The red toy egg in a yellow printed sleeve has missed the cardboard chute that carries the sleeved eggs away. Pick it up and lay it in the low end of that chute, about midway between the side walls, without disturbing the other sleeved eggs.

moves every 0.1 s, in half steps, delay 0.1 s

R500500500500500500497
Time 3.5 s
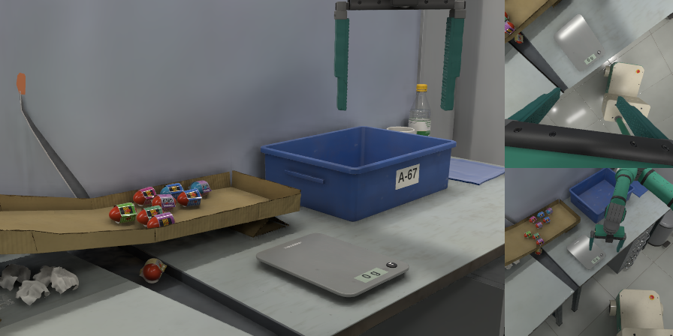C514 R549531452500600500600500495128e586474540

R491506503503498500500
R474518505507494502493
R457530507510492504500
R445538511514490506493
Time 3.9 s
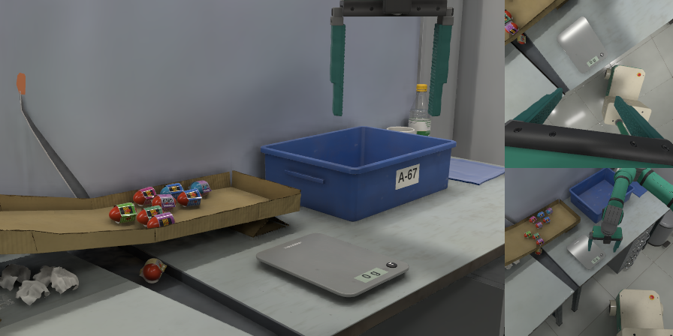C514 R545534453499600503600501498118e585474539

R435546515517486506500
R425552516518484508491
R419556516520484509500
R416556516522482509493
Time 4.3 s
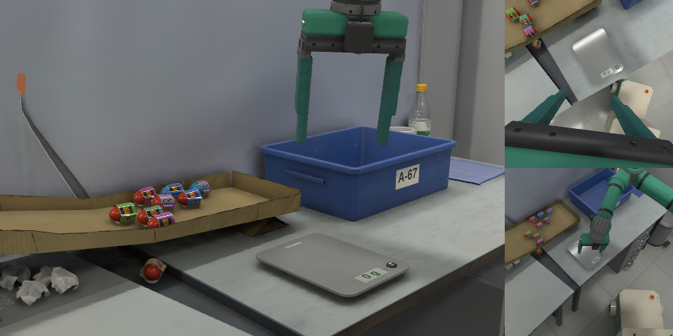C514 R530545456494599516600505509102e579476532

R416556516522482509500
R416556516522484509491
R416556516521482510500e466520455
R415556515521482510492e469524455
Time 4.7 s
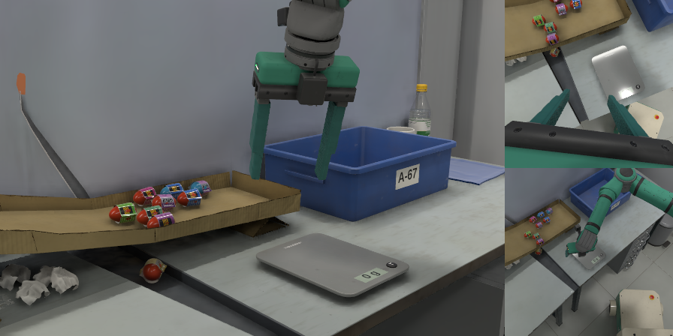C514 R511557459486594531597507523086e570478522

R415556515521482510500
R415554515521482510493
R416554516521482510500
R415556515522482509493
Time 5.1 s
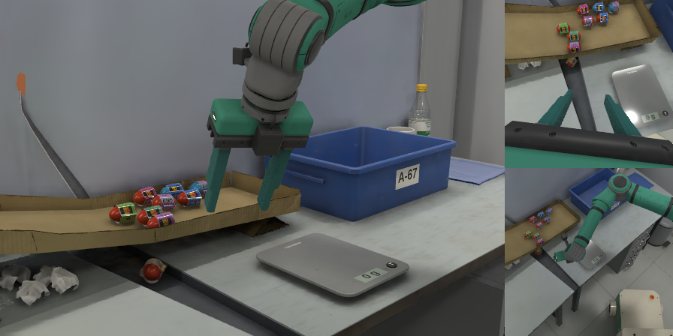C514 R493570462475587542593509537071e564482511

R418554515521482508500
R423552515520484509497
R432552518518484510500
R443550521517484509500
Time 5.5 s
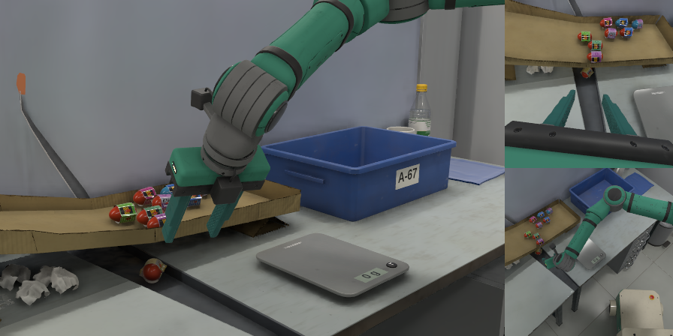C514 R475582466465578552587507549061e558489499

R454546524514486506500
R464542523511490506500
R474536522508492506500
R481530521507492504500
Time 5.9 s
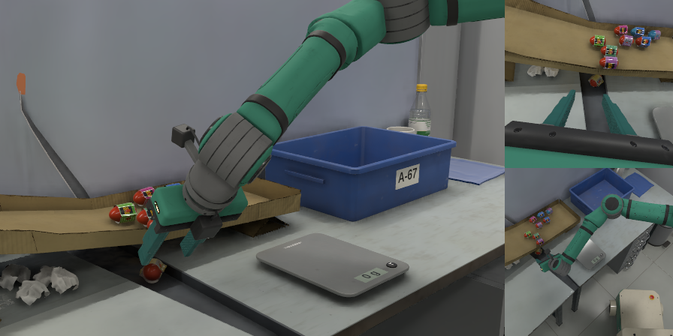C514 R466592471457571556582505557061e557496492

R486518514506494503500
R494508506
hold
hold
